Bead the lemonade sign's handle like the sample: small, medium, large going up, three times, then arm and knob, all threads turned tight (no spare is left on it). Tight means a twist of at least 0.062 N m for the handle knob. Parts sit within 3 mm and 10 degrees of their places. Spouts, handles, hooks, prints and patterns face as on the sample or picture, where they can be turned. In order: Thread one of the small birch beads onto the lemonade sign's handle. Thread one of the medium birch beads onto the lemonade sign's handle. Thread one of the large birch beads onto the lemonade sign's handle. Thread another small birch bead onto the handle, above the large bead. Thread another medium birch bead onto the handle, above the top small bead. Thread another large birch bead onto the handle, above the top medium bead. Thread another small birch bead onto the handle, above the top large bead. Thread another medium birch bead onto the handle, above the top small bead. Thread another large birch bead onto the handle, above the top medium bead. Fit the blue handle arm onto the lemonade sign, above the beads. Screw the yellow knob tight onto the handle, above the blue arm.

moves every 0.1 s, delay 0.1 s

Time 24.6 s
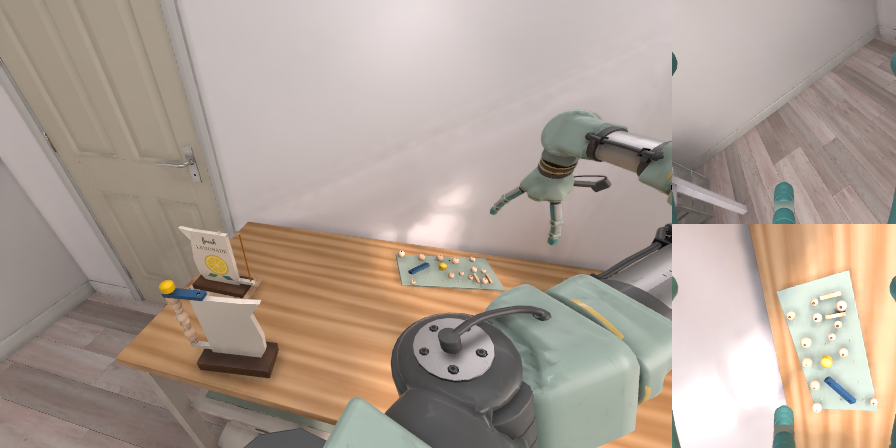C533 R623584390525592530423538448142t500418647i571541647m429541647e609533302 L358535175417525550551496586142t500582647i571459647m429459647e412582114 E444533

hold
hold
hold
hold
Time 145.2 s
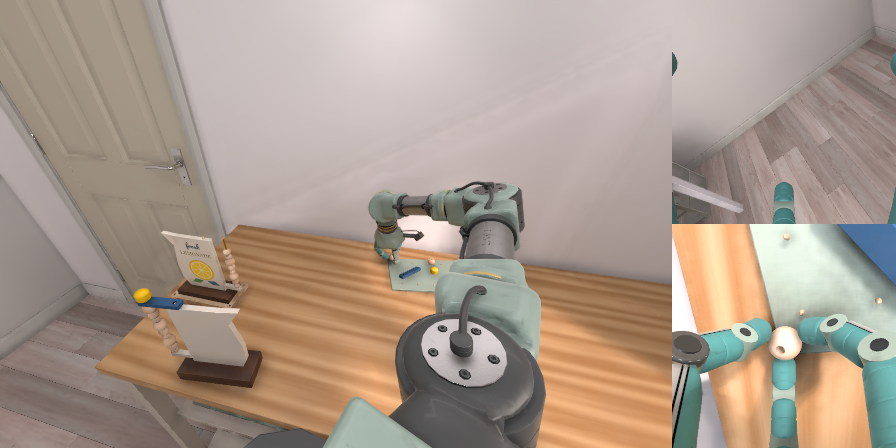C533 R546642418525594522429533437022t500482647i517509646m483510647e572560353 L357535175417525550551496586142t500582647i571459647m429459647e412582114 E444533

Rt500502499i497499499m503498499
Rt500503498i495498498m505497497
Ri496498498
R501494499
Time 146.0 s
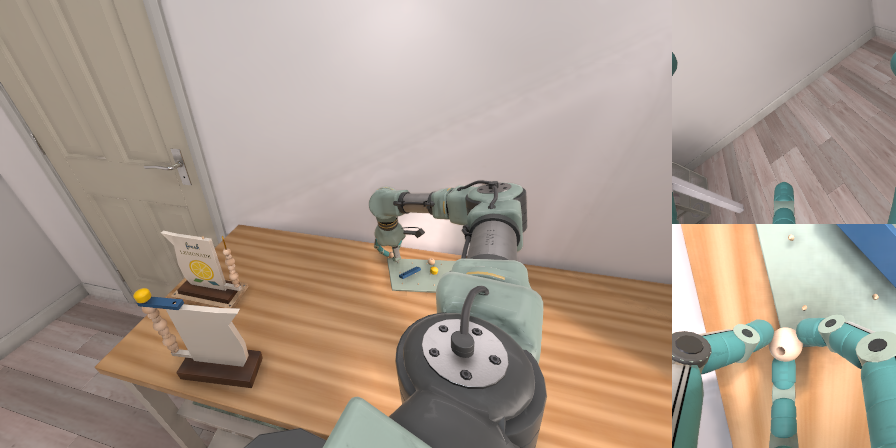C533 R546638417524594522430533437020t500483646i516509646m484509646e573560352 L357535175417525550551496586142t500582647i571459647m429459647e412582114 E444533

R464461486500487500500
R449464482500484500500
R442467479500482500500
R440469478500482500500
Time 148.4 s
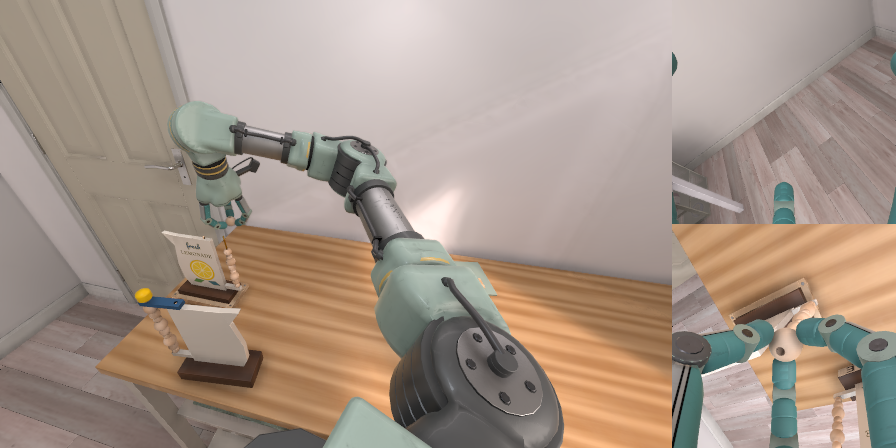C533 R433581378490595531531532411020t500483646i516509646m484509646e509544364 L358535175417525550551496586142t500582647i571459647m429459647e413582114 E444533

R489507495
R497505498
R501502500
hold
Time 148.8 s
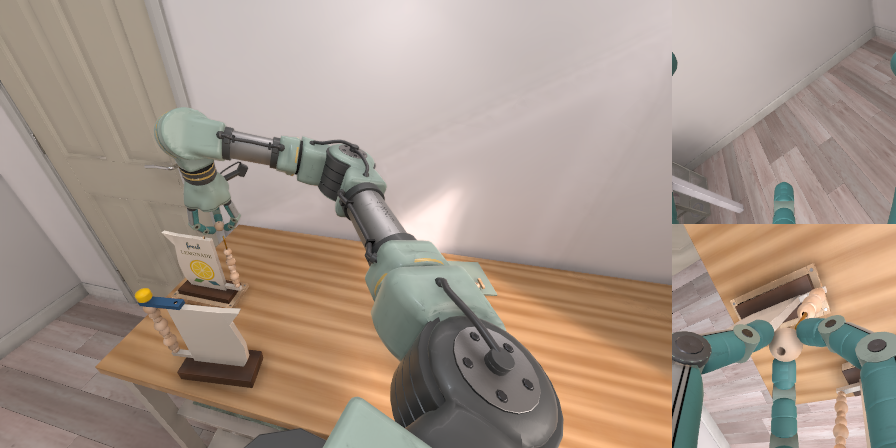C533 R429583376488594530535533412020t500483646i516509646m484509646e504546363 L358535175417525550551496586142t500582647i571459647m429459647e413582114 E444533

hold
hold
R502504500
R503508500
R503511500
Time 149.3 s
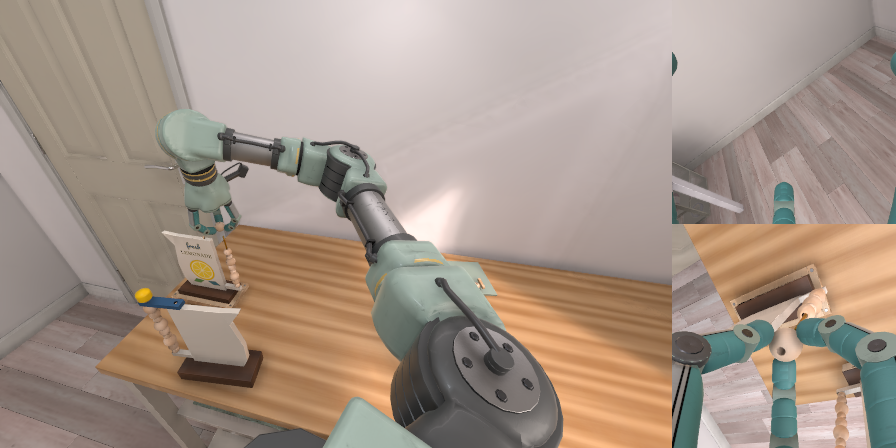C533 R429584377488594531534533412020t500483646i516509646m484509646e504546363 L358535175417525550551496586142t500582647i571459647m429459647e413582114 E444533

R502510500
R502509500
R501510500
R501514499
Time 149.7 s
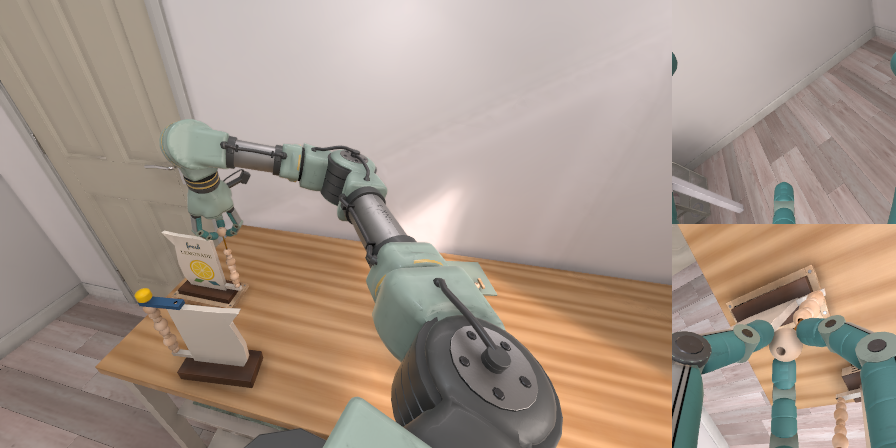C533 R429588377488594530534533412020t500483646i516509646m484509646e505548363 L358535175417525550551496586142t500582647i571459647m429459647e413582114 E444533

R501518500
R502521500
R502520500
R502513500
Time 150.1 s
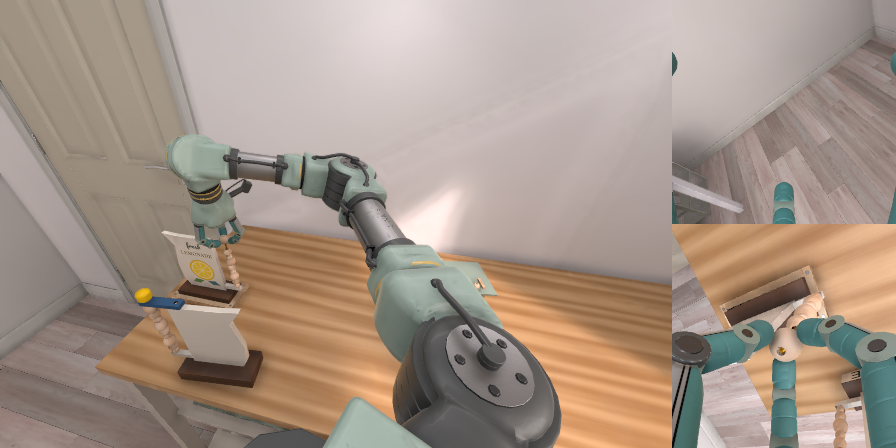C533 R429595377488594530534533412020t500483646i516509646m484509646e505553364 L358535175417525550551496586142t500582647i571459647m429459647e413582114 E444533

hold
hold
hold
Rt500501499i496499498m504498498
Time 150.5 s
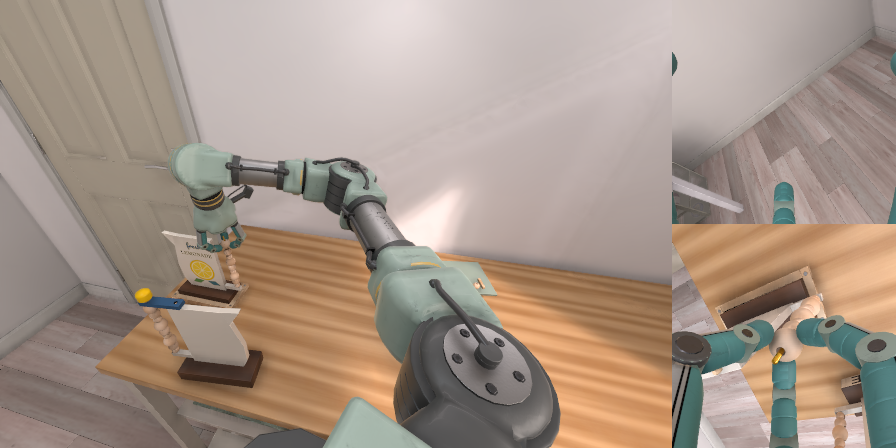C533 R429597377488594531534533412020t500483646i516509646m484509646e506554364 L358535175417525550551496586142t500582647i571459647m429459647e413582114 E444533

R501498500t500501500i499499500m501499500
R501497500t500499500i501500500m499500500
Rt500498500i502501500m498501500
R501496499t500496500i503502500m497502500
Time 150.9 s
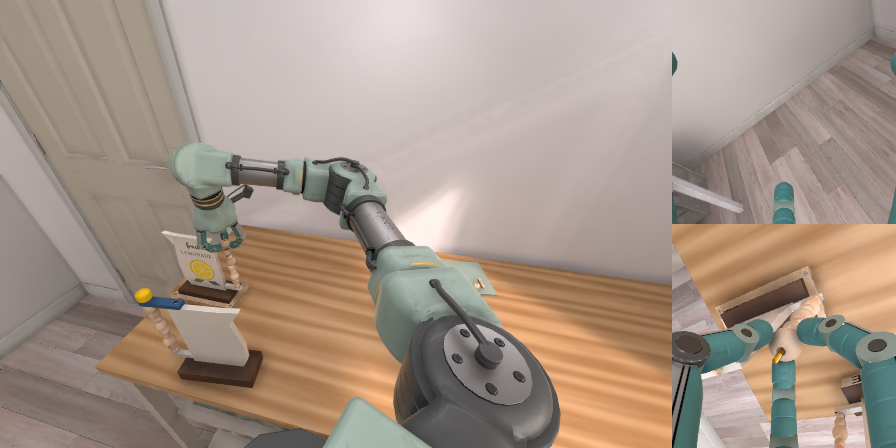C533 R429596377488594530534533412023t500482646i517510647m482510647e506554364 L358535175417525550551496586142t500582647i571459647m429459647e413582114 E444533

R501495499t500495500i504503500m496503500
R501490500t500490500i508505500m492505500
R502484500t500491500m494504500
R505471501
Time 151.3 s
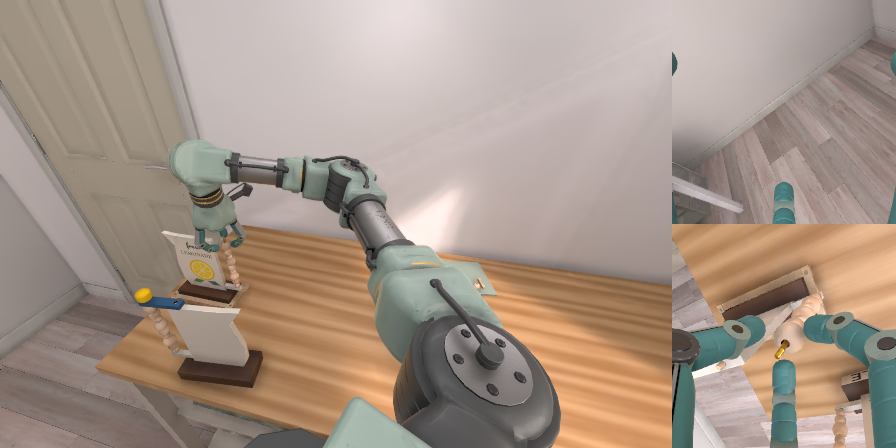C533 R429595377488594530534533412035t500475646i522513646m477513646e505553364 L358535175417525550551496586142t500582647i571459647m429459647e413582114 E444533

R511463501m498501500
R528469505499499499500
R548485508497498498500
R562502511496498498500
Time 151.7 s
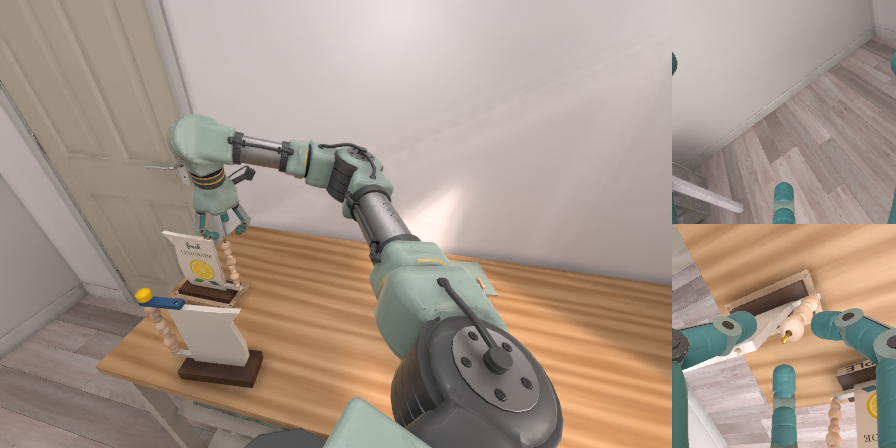C533 R436585378488595530536532412043t500470646i526515646m474515647e512547365 L358535175417525550551496586142t500582647i571459647m429459647e413582114 E444533

R568513513495498498500
R568519513496498498500
R567522512496497497500
R566523511496497497500
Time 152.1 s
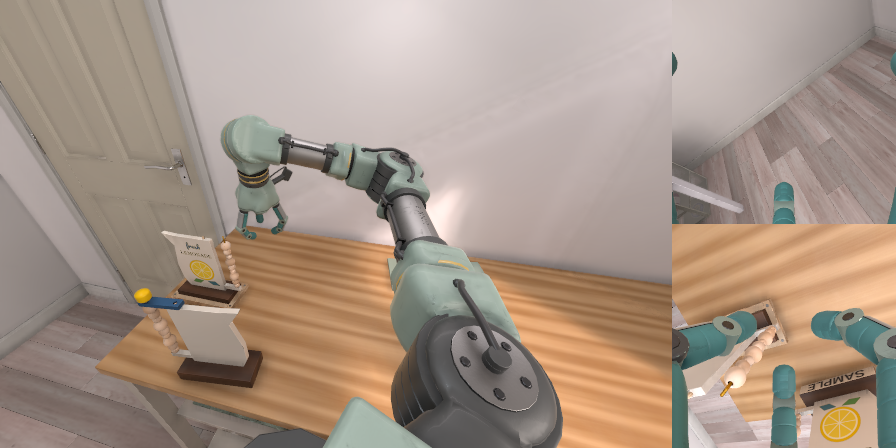C533 R455589381489596525538527412043t500470646i526515646m474515647e527550366 L358535175417525550551496586142t500582647i571459647m429459647e412582114 E444533

R566523511495498497500
R567523512495498498500
R567522512495498498500
R567522512496498498500
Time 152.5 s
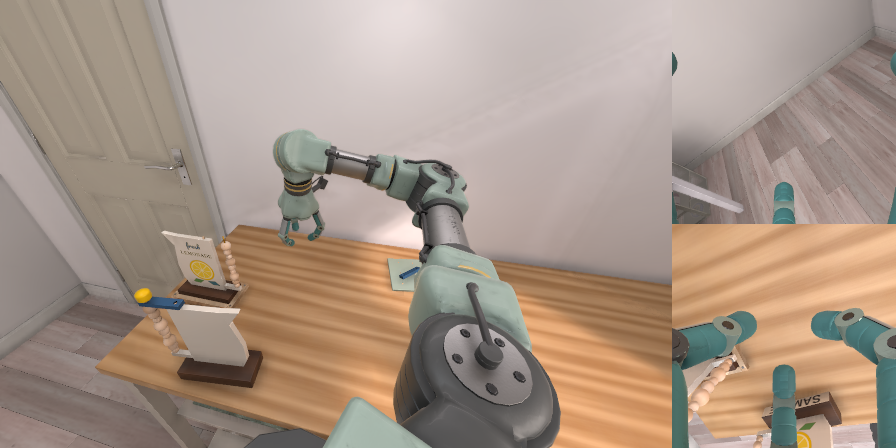C533 R480598386492598519542521412043t500470646i526515646m474515647e552556362 L357535175417525550551496586142t500582647i571459647m429459647e412582114 E444533

R566523511496498498500
R566523511496498498500
R566523511496497498500
R567522511496497498500
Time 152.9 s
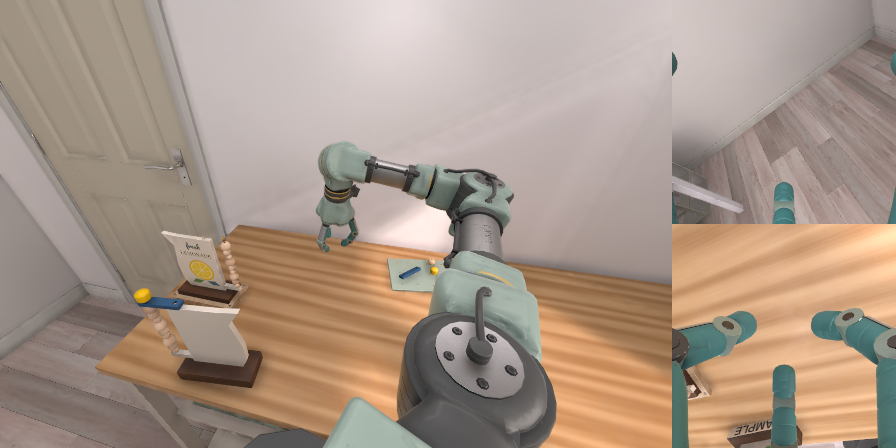C533 R499605389493599515544516412043t500470646i526515646m474515647e566557357 L357535175417525550551496586142t500582647i571459647m429459647e412582114 E444533

R567522512496498498500
R567522512496498497500e534501477
R566523511496498497500e530502478
R566523511496497498500e526502479
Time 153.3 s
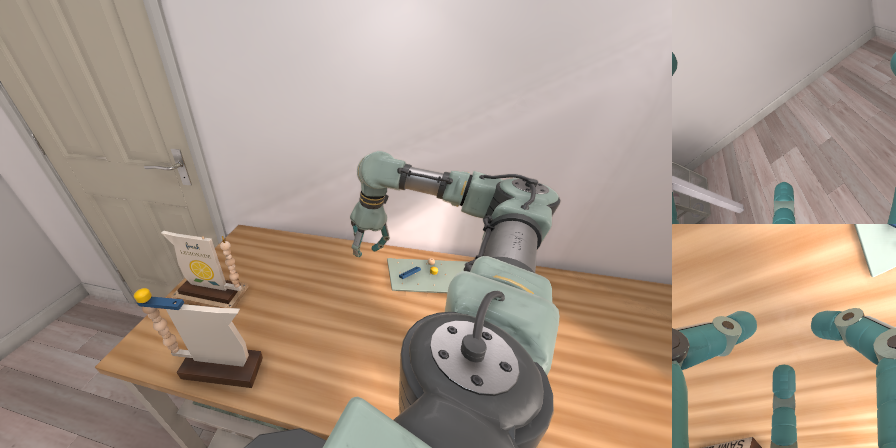C533 R524614394496599509547510412043t500470646i526515646m474515647e582556346 L357535175417525550551496586142t500582647i571459647m429459647e412582114 E444533

R565522511496498498500e524502480
R566523511496498498500
R565524511496498498500
R563525511496497498500
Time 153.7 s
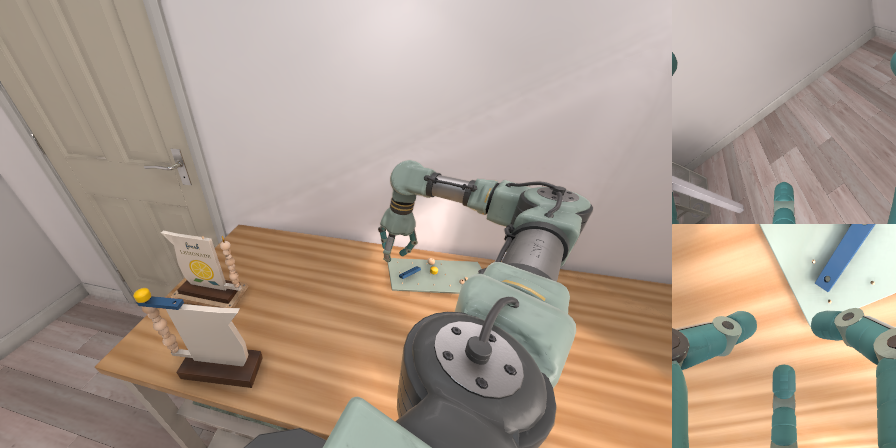C533 R545622398498600504549505413043t500470646i526515646m474515647e589557340 L357535175417525550551496586142t500582647i571459647m429459647e412582114 E444533

R557526509496497498500
R541528506497498498500
R523528503
R509522501
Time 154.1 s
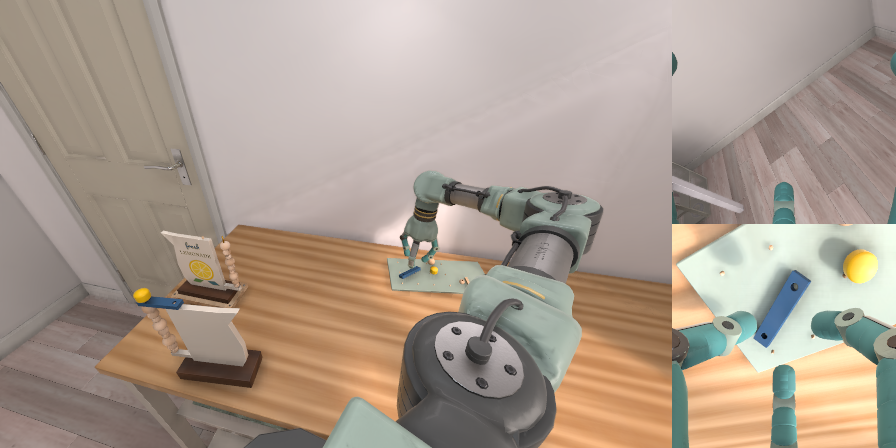C533 R560630401499600500552500414043t500470646i526515646m474515647e590558339 L357535175417525550551496586142t500582647i571459647m429459647e412582114 E444533

R502514500
hold
hold
hold
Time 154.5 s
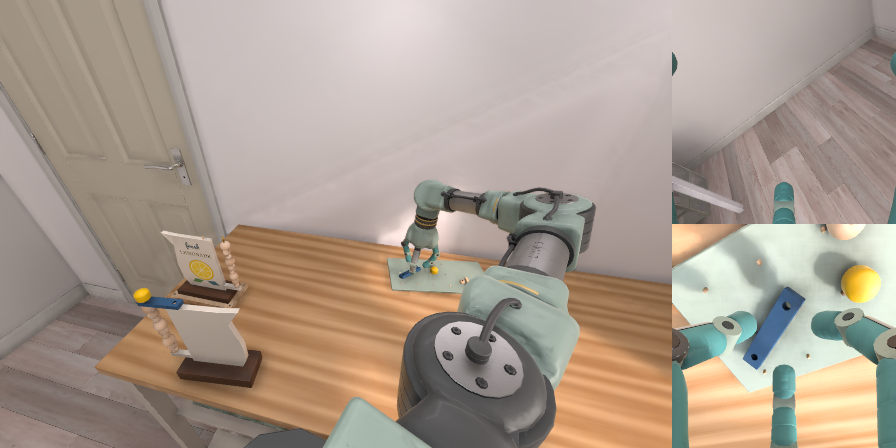C533 R561636401500600500552500414043t500470646i526515646m474515647e590558339 L357535175417525550551496586142t500582647i571459647m429459647e412582114 E444533

R500499499
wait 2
R499505498
R498510497
R498515497
R499515498
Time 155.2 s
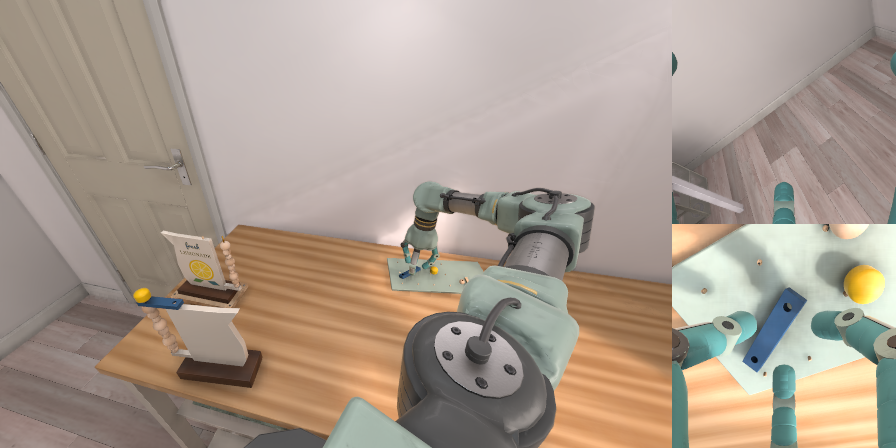C533 R561637401500600500552500414043t500470646i526515646m474515647e589558340 L357535175417525550551496586142t500582647i571459647m429459647e412582114 E444533

R499511501
R499505502
R498501504
R498499504
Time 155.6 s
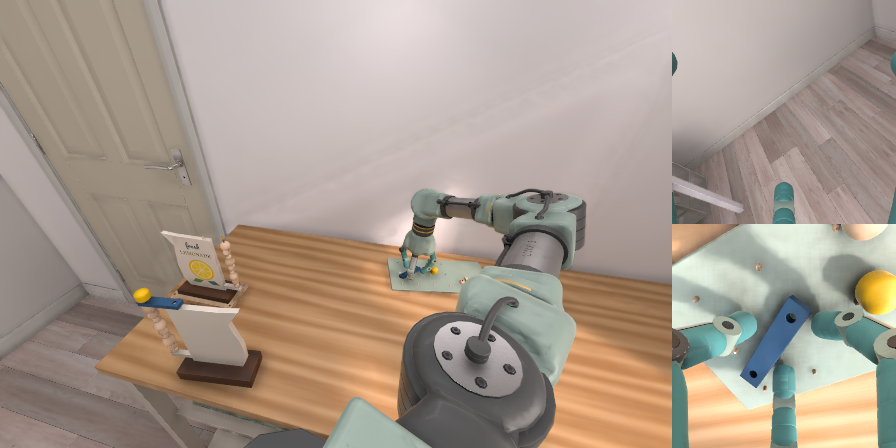C533 R560642401500600500552500414043t500470646i526515646m474515647e588559341 L357535175417525550551496586142t500582647i571459647m429459647e412582114 E444533

R498499503
hold
hold
R501498498
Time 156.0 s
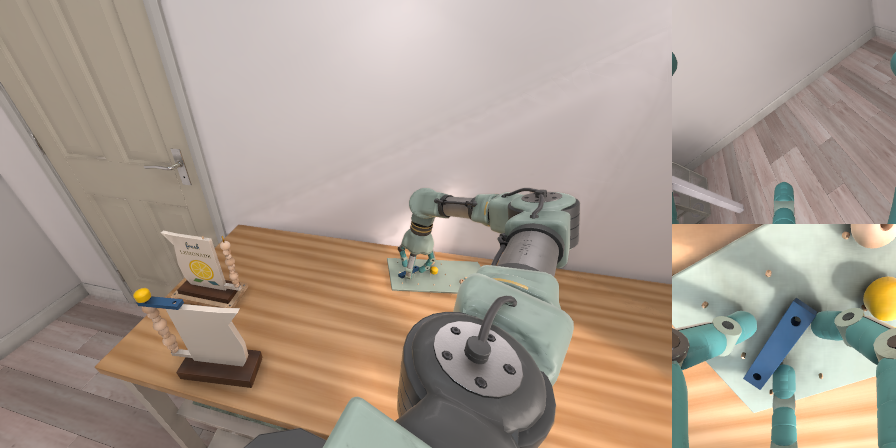C533 R559642402500600500552500414043t500470646i526515646m474515647e587559342 L357535175417525550551496586142t500582647i571459647m429459647e412582114 E444533

R501498497
hold
hold
R501499499
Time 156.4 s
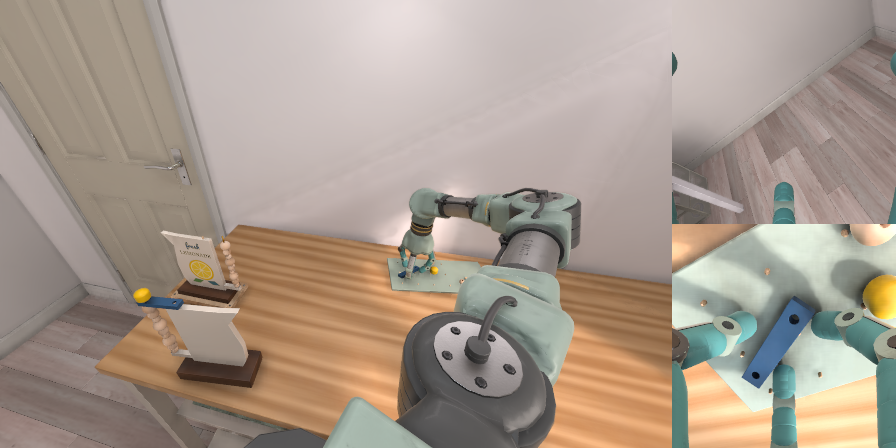C533 R559642402500600500552500414043t500470646i526515646m474515647e587559342 L357535175417525550551496586142t500582647i571459647m429459647e412582114 E444533

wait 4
R500498499
R499498498
hold
hold
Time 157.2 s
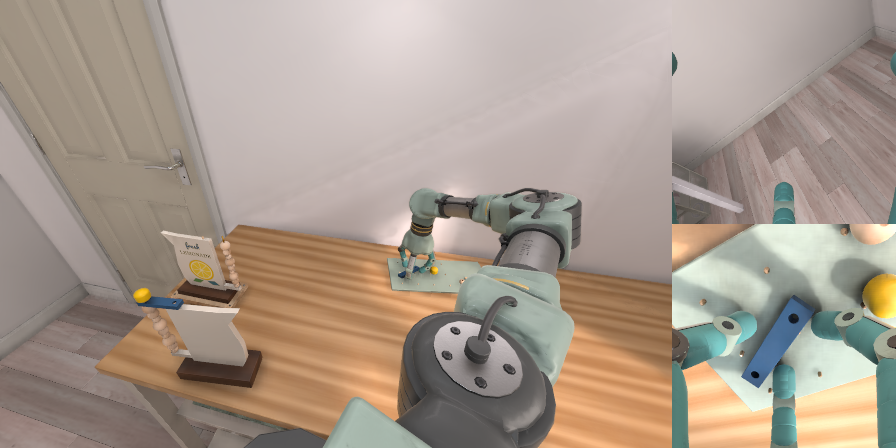C533 R559642401500600500552500414043t500470646i526515646m474515647e587559342 L357535175417525550551496586142t500582647i571459647m429459647e412582114 E444533

hold
R500499501
R499499503
R498499504
R498498503
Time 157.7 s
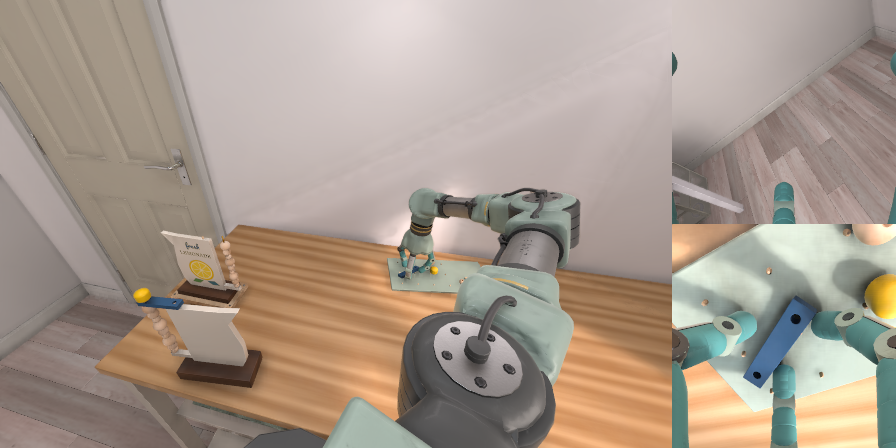C533 R559642402500600500552500414043t500470646i526515646m474515647e587559342 L357535175417525550551496586142t500582647i571459647m429459647e412582114 E444533

hold
hold
R501499498
R502499496e501504499
hold
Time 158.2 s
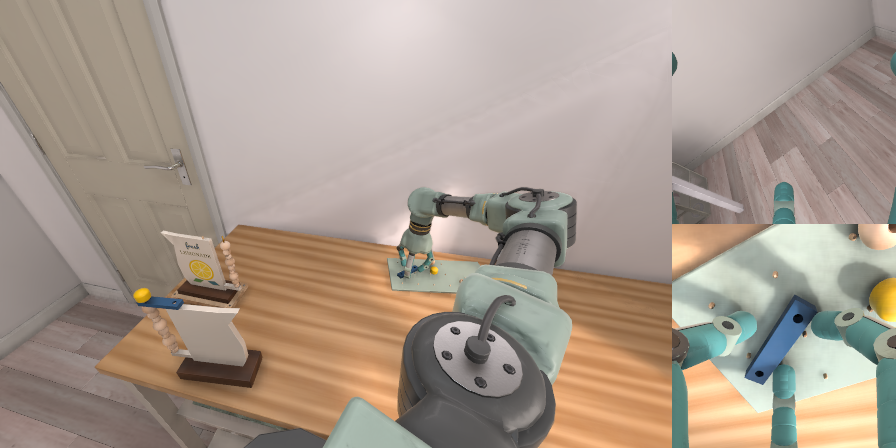C533 R558642403500600500552500414043t500470646i526515646m474515647e587559342 L357535175417525550551496586142t500582647i571459647m429459647e412582114 E444533

hold
R501498499500500500500
hold
hold
hold
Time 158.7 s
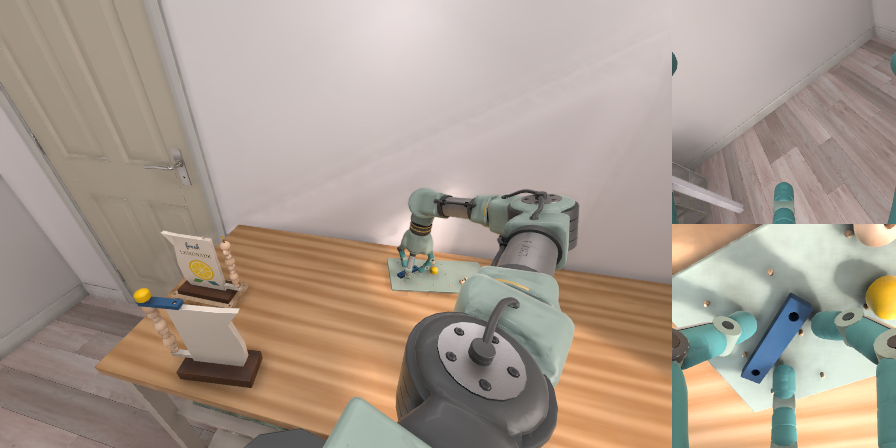C533 R559642402500600500552500414043t500470646i526515646m474515647e587560342 L357535175417525550551496586142t500582647i571459647m429459647e412582114 E444533

R500499499t500504500i496498500m504498500
R500499498
Rt500504500
Ri496498499m504497499
R501499499i499499500m501499500
Rt500502500i496498499m504498499
Rt500500501i501500500m499501500
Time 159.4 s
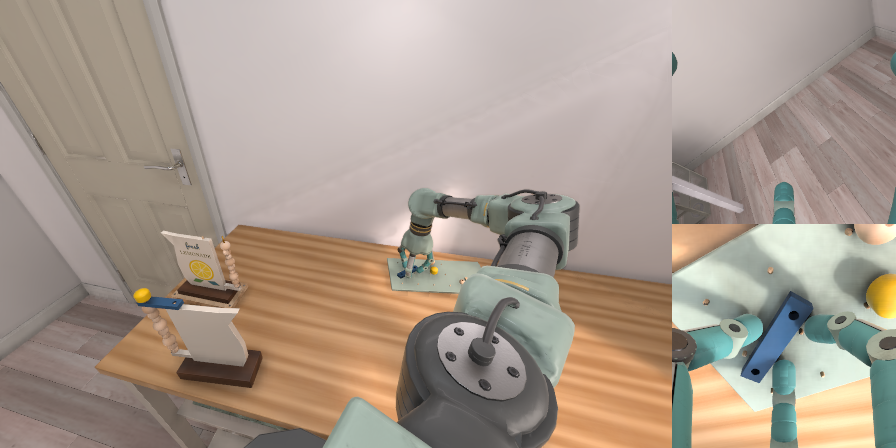C533 R559642402500600500552500414031t500475646i520512646m480512646e587560342 L357535175417525550551496586142t500582647i571459647m429459647e412582114 E444533

R501500499
Rt500499500i502501501
R500501499
R500501499
hold
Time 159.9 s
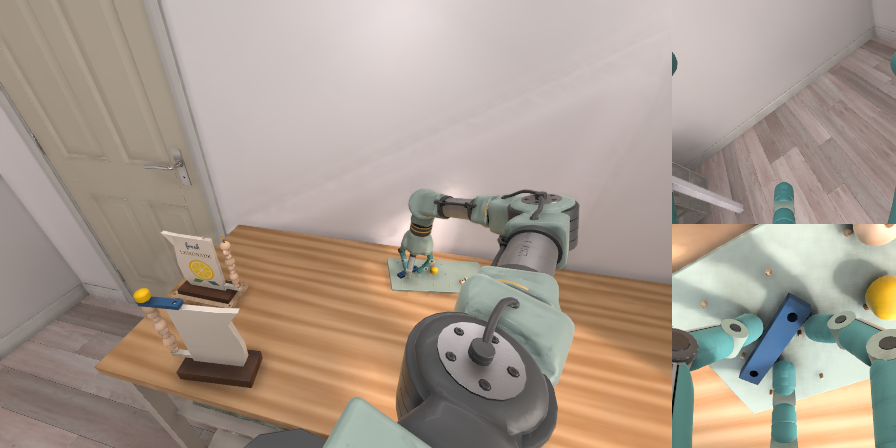C533 R559642402500600500552500414034t500475647i522513647m478513646e587560342 L357535175417525550551496586142t500582647i571459647m429459647e412582114 E444533

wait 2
Rt500504500i496498500m503498500
hold
Rt500505500m503498500
Rt500505500i496498500m504498500
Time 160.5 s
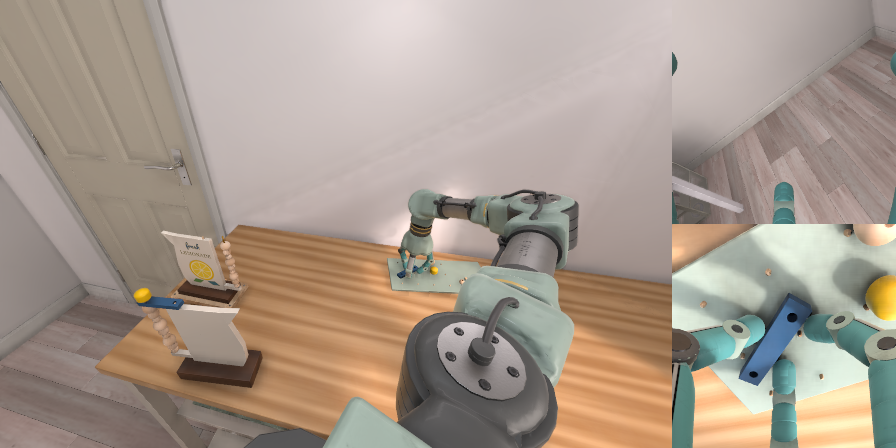C533 R559643402500600500552500414029t500478646i520511647m480511646e587560342 L357535175417525550551496586142t500582647i571459647m429459647e412582114 E444533

Ri496498500
Rt500499500i496497500m504498500
Rt500502499i497498499m502498499
Rt500505498i496497498m504496498
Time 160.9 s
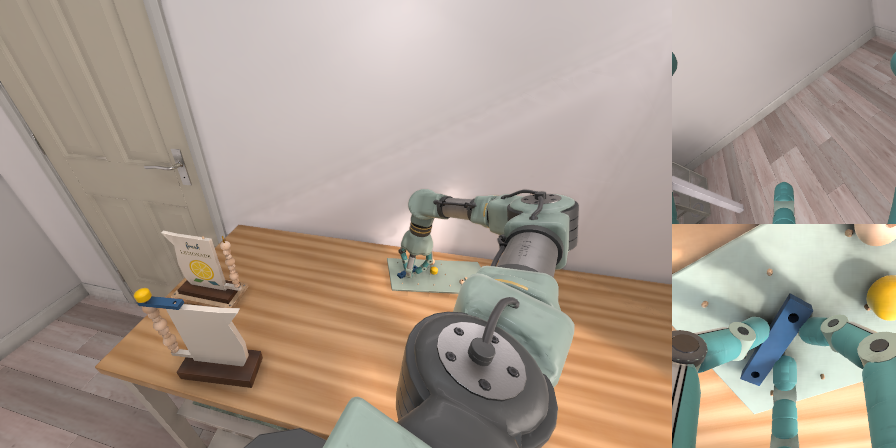C533 R559642402500600500552500414024t500479647i517510647m483511647e587560342 L357535175417525550551496586142t500582647i571459647m429459647e412582114 E444533

R500499499m502497498
R500493499t500506498i497497498m502497498
R500485499
R500471499500501500500
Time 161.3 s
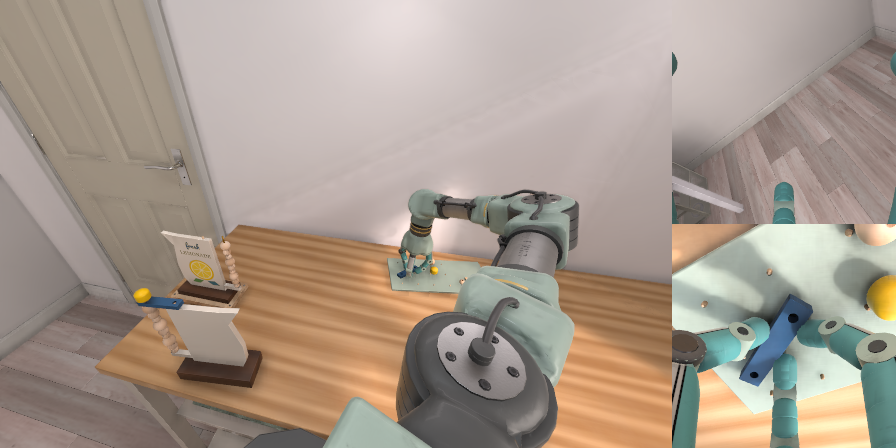C533 R559642402500600500552500414022t500480646i515510646m485510646e587560342 L357535175417525550551496586142t500582647i571459647m429459647e412582114 E444533

R498459499500503500500
R486451496500506500500i499496499m501496499
R470450493500508500500
R453455490500510500500
